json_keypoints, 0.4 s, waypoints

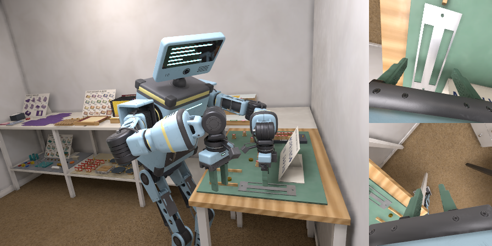R 540 -373 214, 0 1 -100, -14 -99 -1, 36. L 540 -28 65, 0 -1 -100, -34 94 -1, 96. Base. Camera 941 -953 633, -64 71 -29, 76 64 -11
{"right": {"points": [540.5, -374.2, 334.1, 544.4, -345.8, 214.2, 536.6, -401.1, 213.9]}, "left": {"points": [539.6, -27.3, 185.3, 520.1, 26.4, 64.9, 559.3, -82.5, 65.7]}, "base": [0.0, 0.0, 0.000]}

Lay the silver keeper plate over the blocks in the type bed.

{"right": {"points": [540.4, -374.1, 334.2, 544.3, -345.8, 214.3, 536.5, -401.1, 214.0]}, "left": {"points": [539.0, -26.1, 141.0, 520.4, 28.0, 20.7, 559.7, -80.9, 21.3]}, "base": [-0.1, 0.1, 0.000]}
